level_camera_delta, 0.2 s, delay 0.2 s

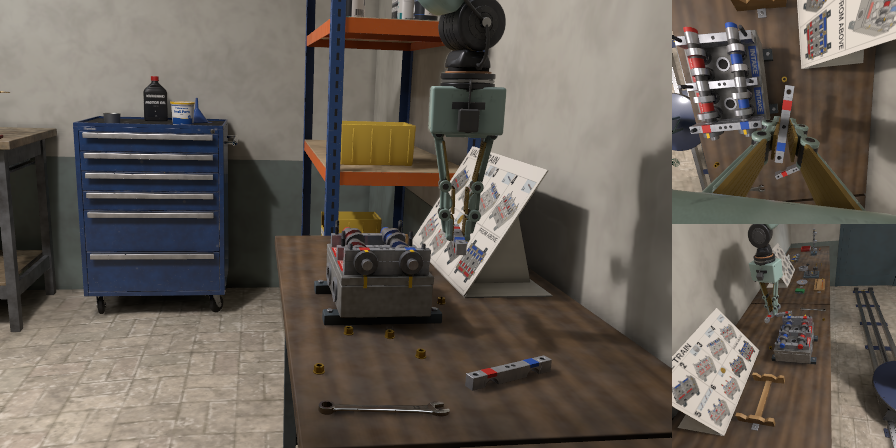R 223 246 1046, 2 100 -1, 99 -2 -10, 15. Base. Camera 427, 1 23 97, 100 -3 0

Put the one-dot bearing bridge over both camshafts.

R449487556500430501485 B500500500
